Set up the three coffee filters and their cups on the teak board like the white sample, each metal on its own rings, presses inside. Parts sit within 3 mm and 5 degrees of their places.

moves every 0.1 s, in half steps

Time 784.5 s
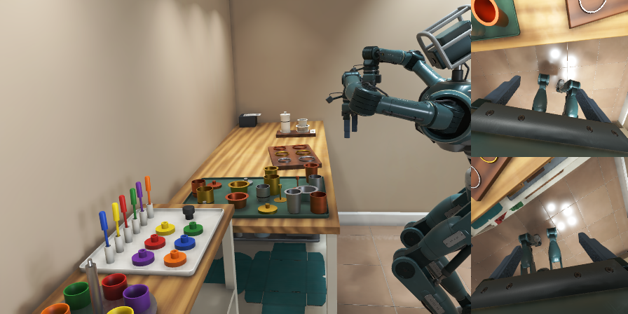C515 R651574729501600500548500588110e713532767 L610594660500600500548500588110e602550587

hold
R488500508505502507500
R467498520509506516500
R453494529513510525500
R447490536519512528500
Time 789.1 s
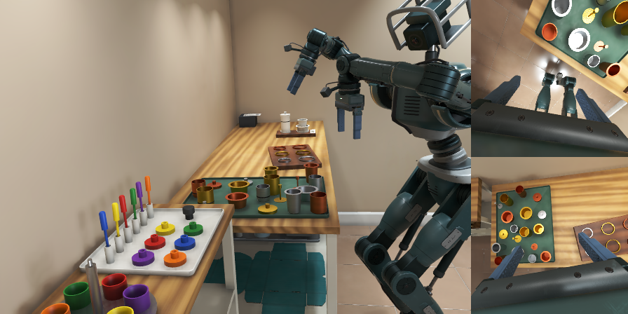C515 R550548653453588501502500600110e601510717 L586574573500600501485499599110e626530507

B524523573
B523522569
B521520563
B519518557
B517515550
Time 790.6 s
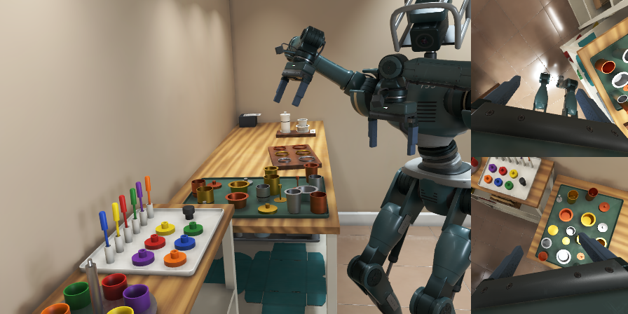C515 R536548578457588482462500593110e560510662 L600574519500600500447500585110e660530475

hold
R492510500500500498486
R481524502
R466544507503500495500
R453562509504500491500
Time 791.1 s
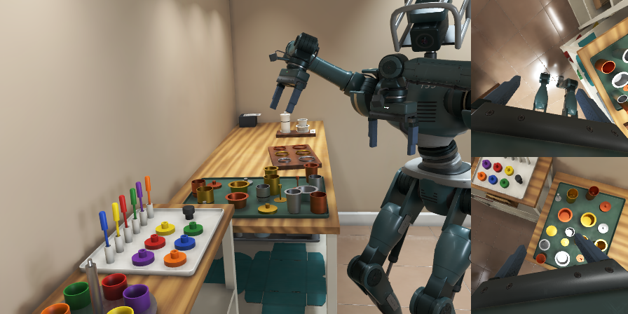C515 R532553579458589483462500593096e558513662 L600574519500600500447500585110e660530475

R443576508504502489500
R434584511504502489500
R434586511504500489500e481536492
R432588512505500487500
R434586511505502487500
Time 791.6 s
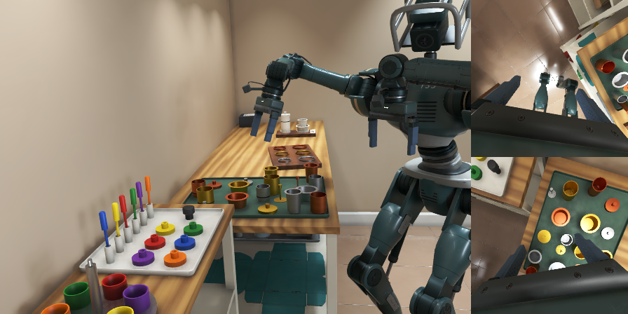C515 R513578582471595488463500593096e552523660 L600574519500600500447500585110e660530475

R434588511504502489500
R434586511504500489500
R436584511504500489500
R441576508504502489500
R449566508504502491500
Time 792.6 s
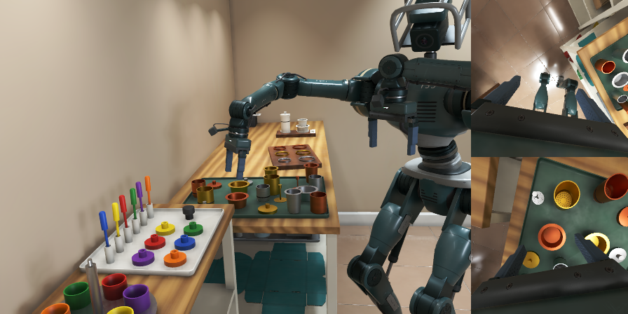C515 R492606585483598494465500594096e546540647 L600574519500600500447500585110e660530475

hold
R502510502
R505526503
R505546503e498512500
R505562503e497516495
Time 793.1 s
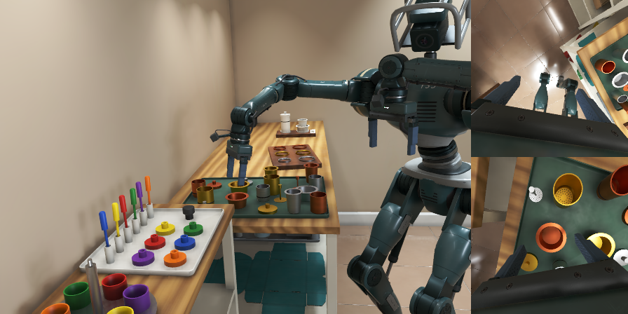C515 R493613586483598494465500594096e546542648 L600574519500600500447500585110e660530475

R504566503e497524495
R502560500
R500548500
R500536500500500498500
R500524500
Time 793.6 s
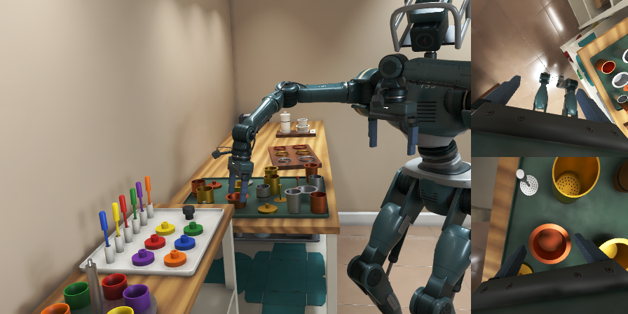C515 R493627586484599494465500594096e545548646 L600574519500600500447500585110e660530475

R500518500
R500510500
hold
hold
R500500500500500500482
hold
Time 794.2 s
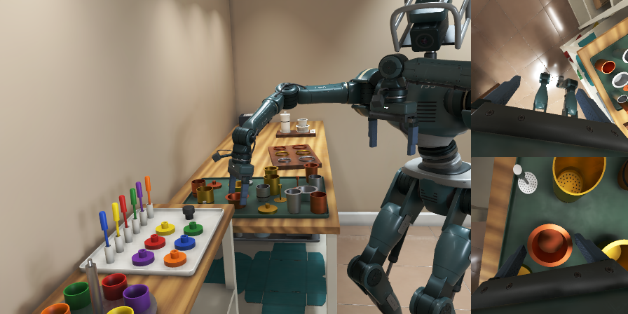C515 R493629586484599494465500594092e545549645 L600574519500600500447500585110e660530475

hold
hold
hold
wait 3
R500486500500500500492
R502470502
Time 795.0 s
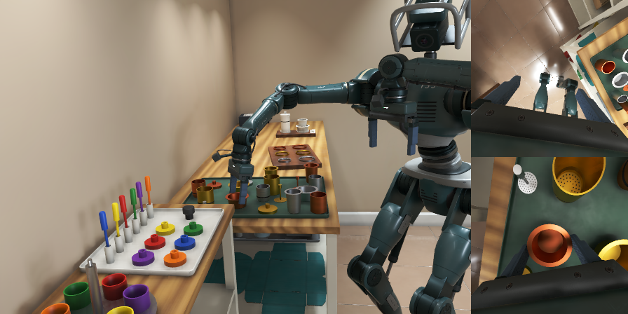C515 R493628586484599494464500593080e545549645 L600574519500600500447500585110e660530475

R503446507
R508428518500504500500
R520422543500512500500
R529428567500520500500
R537446585500526500500
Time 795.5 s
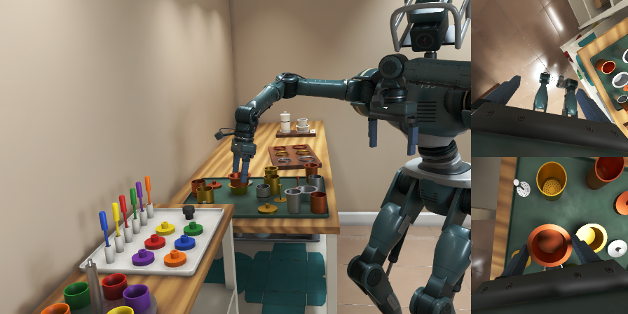C515 R497610595483598495472500596080e547540658 L600574519500600500447500585110e660530475

R543464597500530500500
R546482602500530500500e537490596
R548490604500530498500
R548496604500532498500
R547500606502532498500
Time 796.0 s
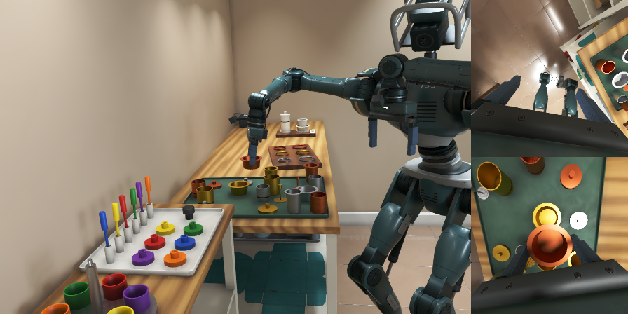C515 R509604622482598499500501600080e558539684 L600574519500600500447500585110e660530475

R547502606502532500500
R548502604500532500500
R548500604500532498500
R546500604500530498500
R546500604502530500500
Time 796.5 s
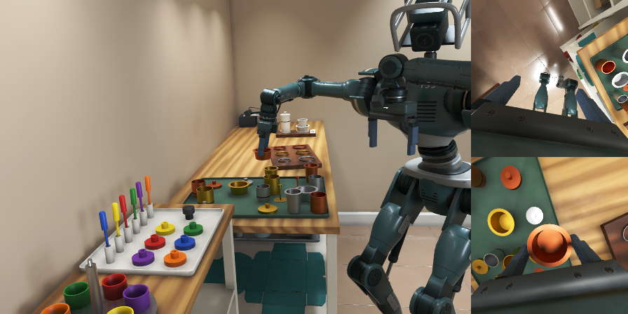C515 R522605650483598505529501596080e577551706 L600574519500600500447500585110e660530475

R548500604502532500500e586560549
R549500606500532500500e590564539
R547502606500532498500e590558531
R546502604502532498500e585548522
R548500604502530498500e590526521
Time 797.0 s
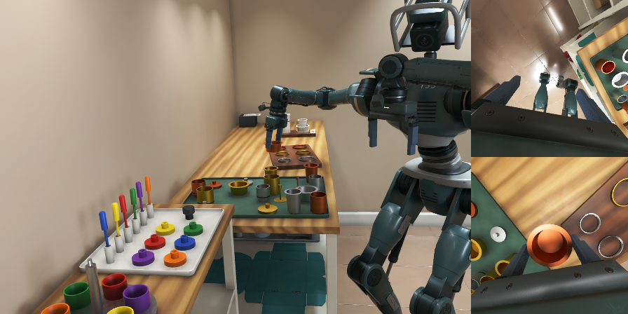C515 R534605677485598509556500583080e601566716 L600574519500600500447500585110e660530475

R550500604500530500500e587502516
R548500602500532500500e583488513
R546500602500532500500e576488508
R546500602502530498500e573488505
R548500602502530498500e569480502
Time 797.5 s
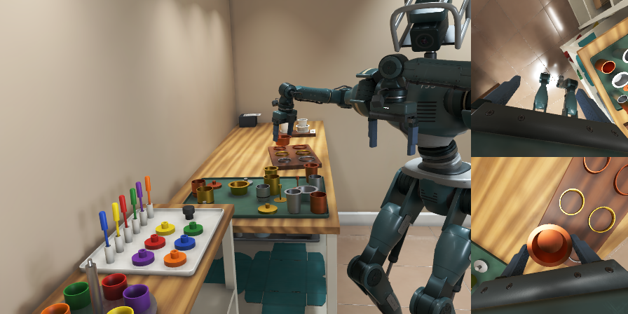C515 R547605705489598513577500564080e624565720 L600575519500600500447500585110e660530475

R548500602500530500500
R548498602500530500500
R548500602502532500500e544500493
R547502600502532500500e534504493
R548502602500530500500e530500494
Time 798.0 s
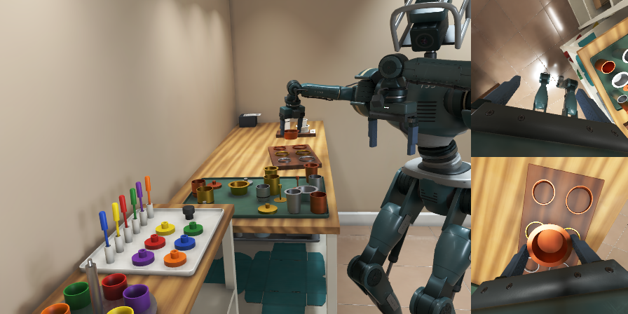C515 R560605733493598516592500538080e638563719 L600574519500600500447500585110e660530475

R548506602500530500500e519500496
R548510600500530500500e513502497
R543518589502528500500e509502498
R534524572502522500500e504500499
R521526547502514500500e498506500
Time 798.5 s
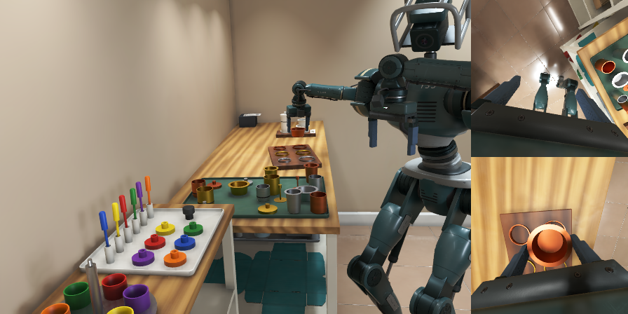C515 R572609758497598517599500513080e641564718 L600574519500600500447500585110e660530475

R510524522
R505516507500502498500
hold
hold
R498506491500500502500
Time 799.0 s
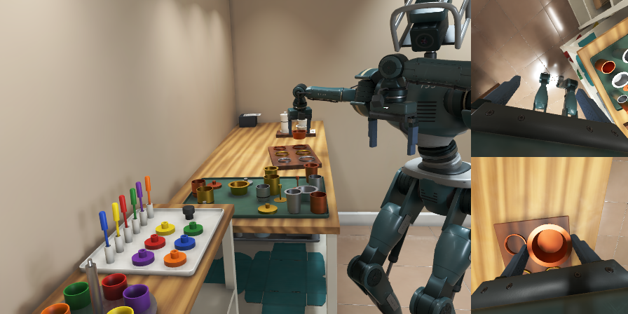C515 R574612761499598518599499510080e641565718 L600574519500600500447500585110e660530475

R497514483
R497528483
R499538485
R500538492e501518496
R500528498
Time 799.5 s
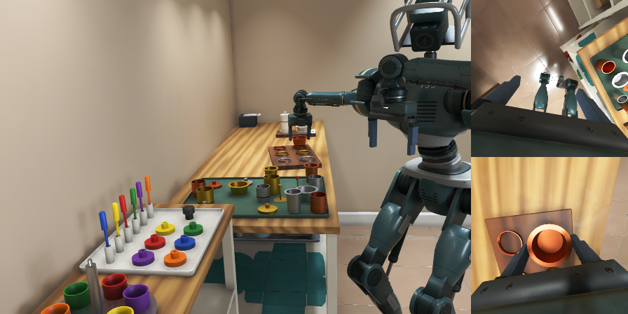C515 R573620758498598518599500510080e642568717 L600574519500600500447500585110e660530475

R500520500
R500516500
R500508500
R500502500
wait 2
R500500500500500500510
R500500500500500500509
hold
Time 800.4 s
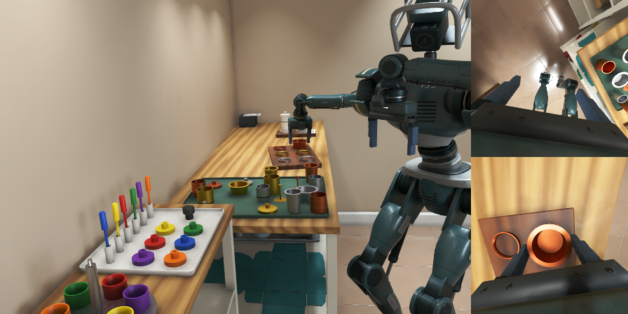C515 R573624758498598518599500510080e642569716 L600574519500600500447500585110e660530475

hold
hold
hold
hold
hold
R500480500
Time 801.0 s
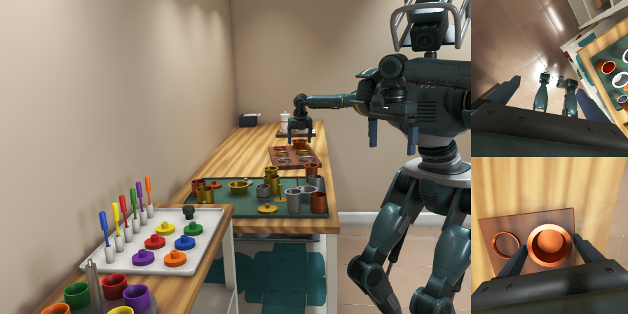C515 R573624758498598518599500510089e642569716 L600574519500600500447500585110e660530475

R497460495
R478462469498496500500e491492504
R458476438498492500500e483502505
R443486421498486500500e476502505
R439494412496482499500e468498508
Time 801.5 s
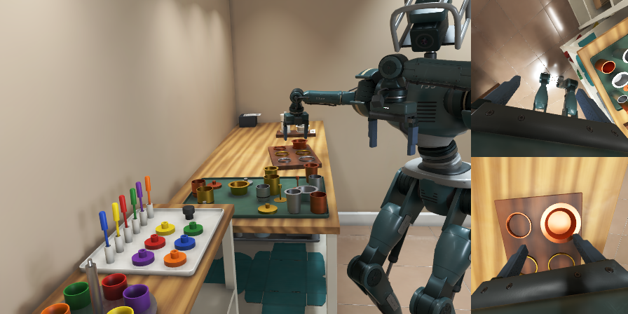C515 R566616747497599516599500516089e639567718 L600574519500600500447500585110e660530475

R437498409496480499500e460500508
R439500410496480499507e456502507
R437500409496478499500e450502506
R437502409496478499500e440496506
R437502411496480499500e438496503
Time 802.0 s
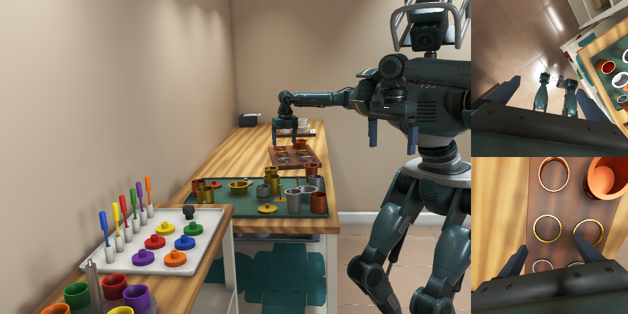C515 R549616722495599513594500535089e626567719 L600574519500600500447500585110e660530475

R437502409496480499500e430490502
R438500407496480499500e427484499
R439502410496480499500e422484494
R437502409496480499500e419480489
R437502409496478497500e417474485
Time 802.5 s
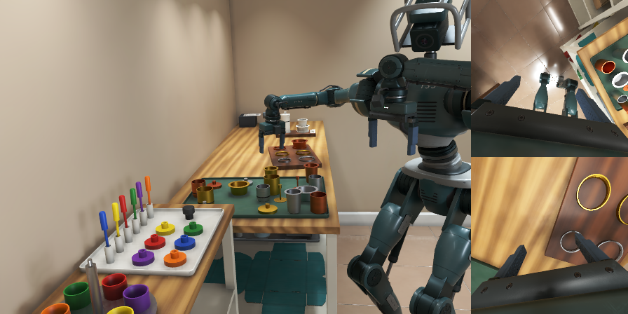C515 R532617697495599509585500552096e605563718 L600574519500600500447500585110e660530475

R439500410496478497500e415470478
R439500412496480499500e416466472
R439500410496480499500e414466463
R437502409496480497500
R439502410496480497500
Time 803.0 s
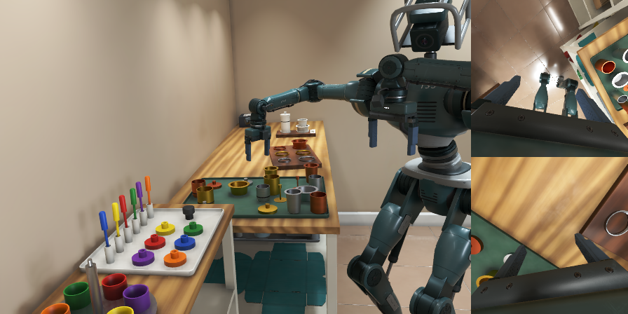C515 R517617675496600505575500566096e581553709 L600574519500600500447500585110e660530475

R439500410496480499500
R441500412496480499500e423466431
R439502410498478498500e425466421
R439500412498478500500
R439502410496480497500
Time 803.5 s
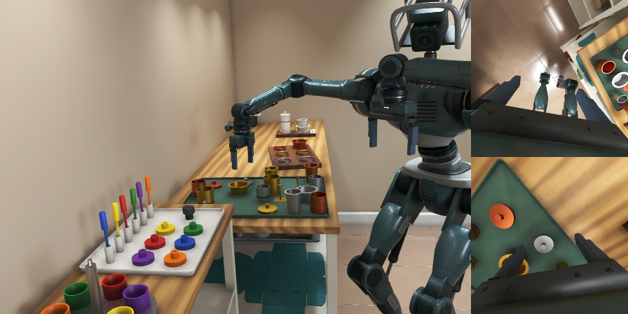C515 R500617650498600502560500580096e560545689 L600574519500600500447500585110e660530475

R439502410496480497500
R441502412498480498500
R445500419498480500500
R453500431498484500500
R466500450498490500500
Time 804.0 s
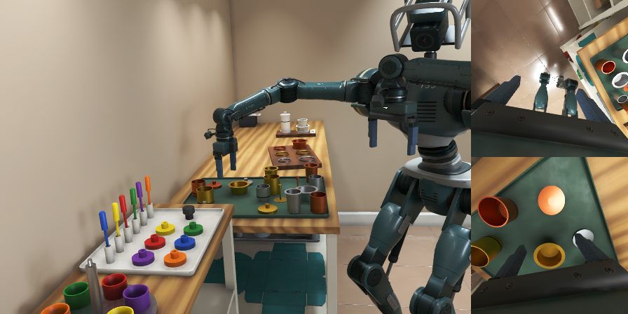C515 R484618626500600500544500590096e548547662 L600574519500600500447500585110e660530475

R478502469500494500500
R489500485
hold
hold
hold
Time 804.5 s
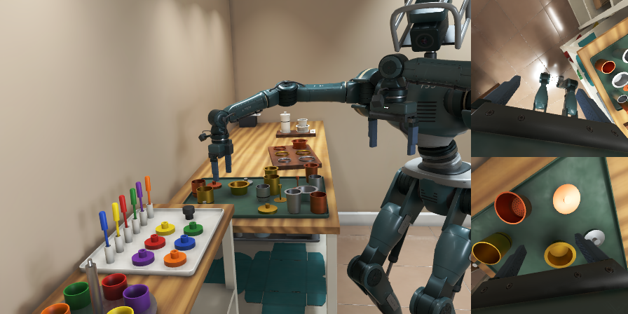C515 R481618621500600500541500591096e546548655 L600574519500600500447500585110e660530475

hold
hold
R500500502
hold
R500500502
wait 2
B499500500
B494505500
B486513500
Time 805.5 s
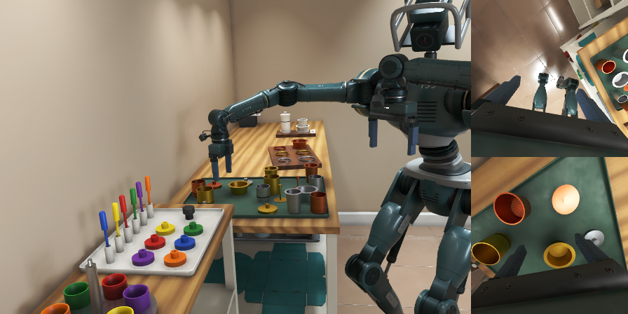C515 R481618622500600500541500591096e547548655 L601575519500600500447500585110e661530475

B478521500
B475522500
B478519500
B488511500
hold
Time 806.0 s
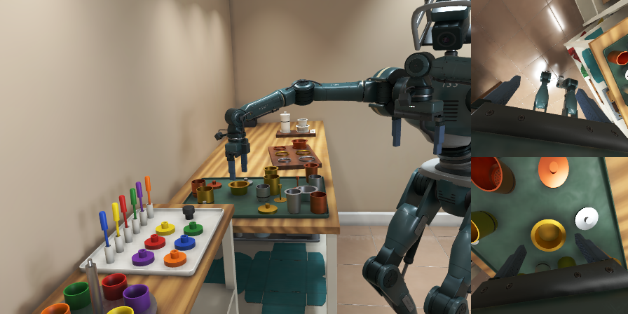C515 R496618619500600500541500591096e561548653 L615574516500600500447500585110e675530473

hold
hold
hold
hold
hold
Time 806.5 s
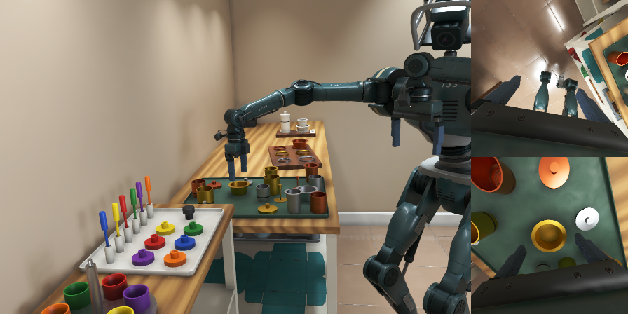C515 R495618619500600500541500591096e561548653 L615574516500600500447500585110e674530473

hold
R500502500
R500512498
R500524498
R500536498
R500542498
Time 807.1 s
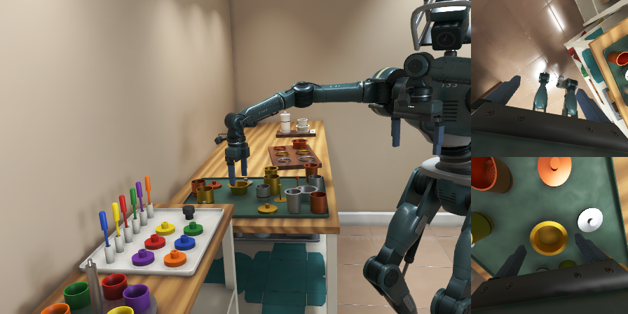C515 R496621619500600500541500591096e561551652 L615574516500600500447500585110e674530473

R500536498
R500526500
R500514500
hold
hold
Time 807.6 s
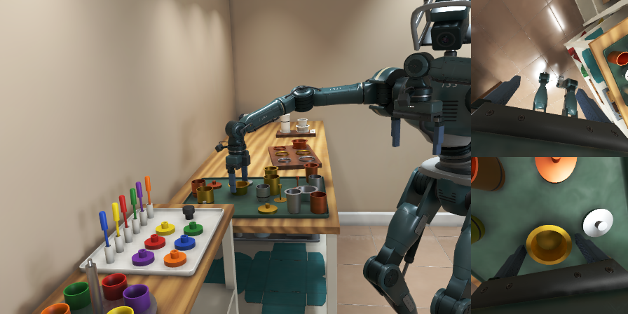C515 R496629619500600500541500591096e561554650 L615574516500600500447500585110e674530473

R500498500500500500482
hold
hold
hold
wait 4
R498500500
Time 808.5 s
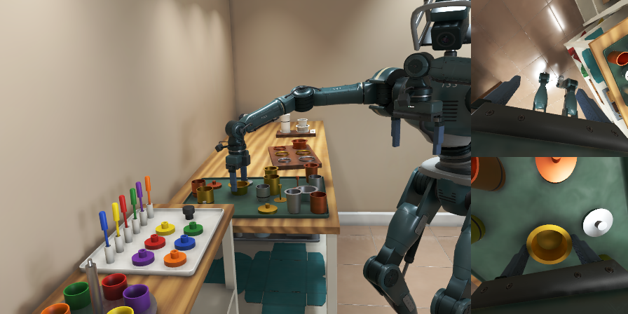C515 R496629618500600500541500591080e561554650 L615574516500600500447500585110e674530473

hold
R500500498
hold
hold
R500486500500500500493
R500470502
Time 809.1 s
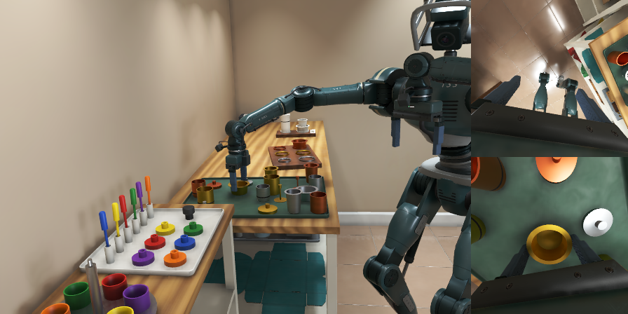C515 R496628618500600500541500591080e561553650 L615574516500600500447500585110e674530473

R504450509500500500493
R514436519
R530432543
R541442566500500500500
R551458580
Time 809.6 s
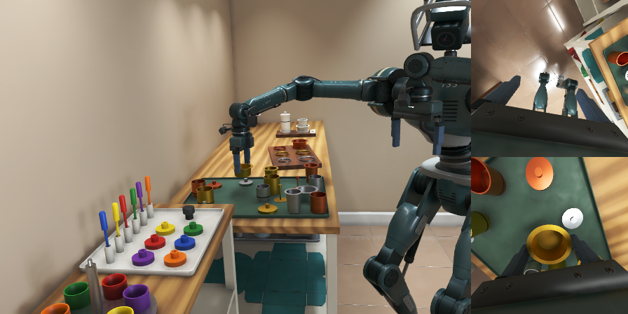C515 R501612627499600500541500591080e565544666 L615574516500600500447500585110e674530473

R556474585
R559486590
R559492590
R559496590
R557500588502498500500
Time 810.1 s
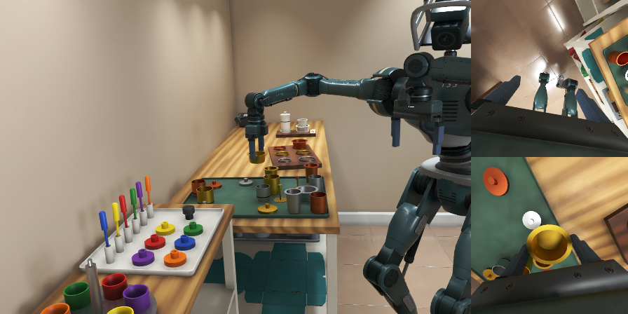C515 R515608649500600499541501591080e579546692 L615574516500600500447500585110e674530473

R559500590
R559500590
R557500590
R559500590e578540545
R559500590e578546539
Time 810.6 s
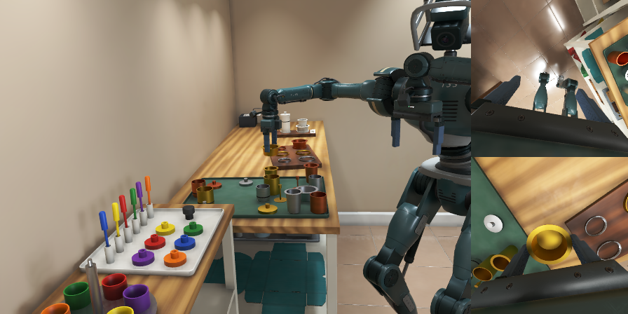C515 R531608673499600500540500591080e600555709 L615574516500600500447500585110e674530473

R557500588
R558500592
R559500590
R557500588
R557502588
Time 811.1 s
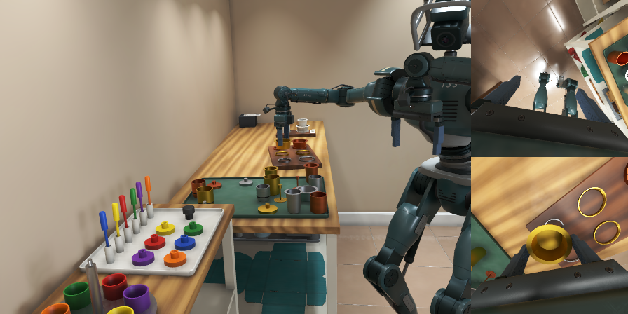C515 R547608697499600500540501592080e621564716 L615574516500600500447500585110e674530473

R559504590
R557506588e563484509
R553508581
R541510566
R529512545
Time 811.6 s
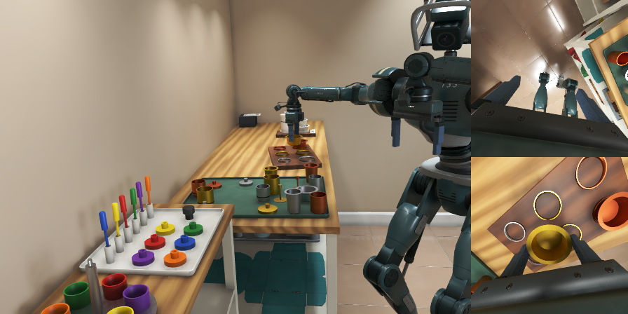C515 R562610721500600500540500591080e637563718 L615574516500600500447500585110e674530473

R517512526
R508508512
R502504502
hold
hold
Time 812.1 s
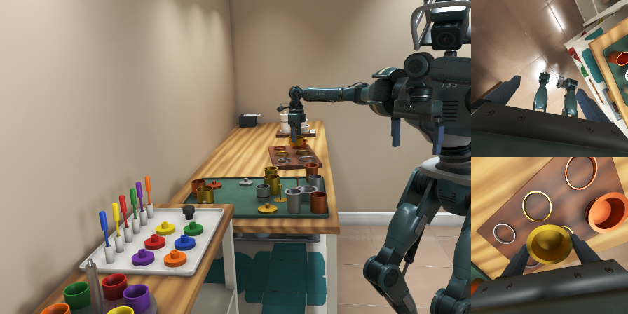C515 R565612726500600500540500591080e639563718 L615574516500600500447500585110e674530473

R515504505
R530512510e531510496
R540530515500502500500e534516495
R536544514e532514494
R523542509e519512496
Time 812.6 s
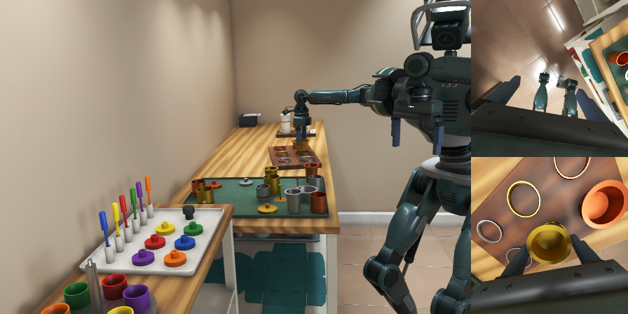C515 R572618728500600500541500591080e646565717 L615574516500600500447500585110e674530473

R508530502
R500520500
R500514500
R500508500
hold
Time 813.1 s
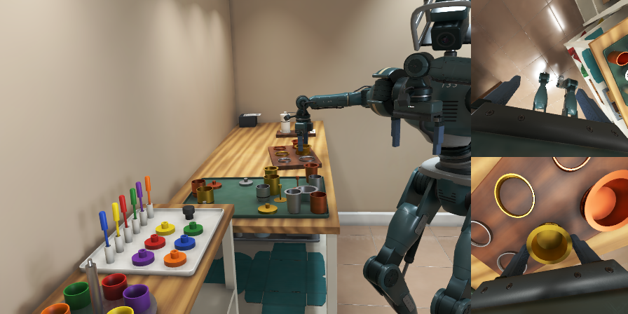C515 R573624729500600500541500591080e647566716 L615574516500600500447500585110e674530473

hold
R500500500500500500510
R500500500500500500509
hold
hold
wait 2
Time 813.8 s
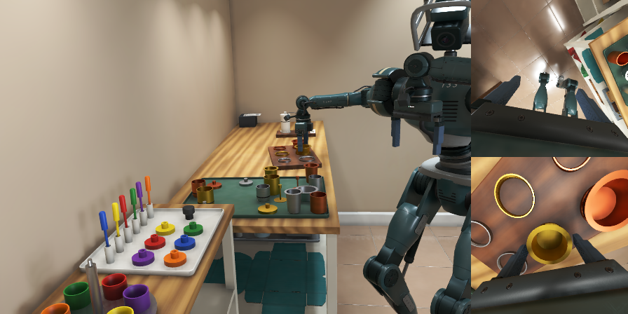C515 R573624729500600500541500591089e647566716 L615574516500600500447500585110e674530473

R500480500
R501462496
R496454469500498500500e498492502
R492458439500496500500e494498501
R487468414500494500500e487498501
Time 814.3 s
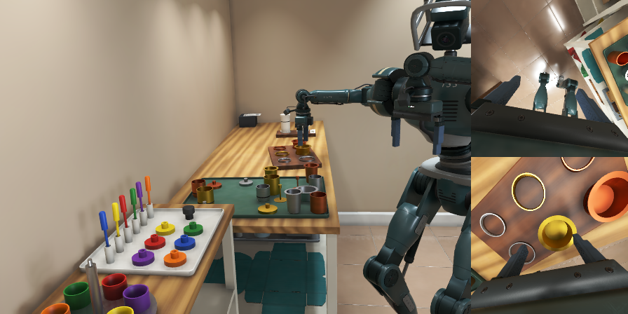C515 R572615722499600500540500592089e647565717 L615574516500600500447500585110e674530473

R486482401500492498507e483498503
R486490393500490500500e473498502
R486494393500490500500e467498503
R486498393498490500500e458496504
R484500390498488500500e445498501
